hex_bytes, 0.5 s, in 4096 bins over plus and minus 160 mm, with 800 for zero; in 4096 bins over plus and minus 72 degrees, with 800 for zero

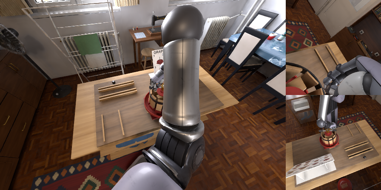R 76 456 390, -6 100 -5, -83 -8 -56, 0, tips 13 37 102, 19 44 105, 5 43 103, -9 34 53. Base. Head -46 53. Camera 684, 0 80 60, 100 0 0

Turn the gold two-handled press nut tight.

86E30179D800800800EEE7FC7E680C800800800800800800800800800800800800800800
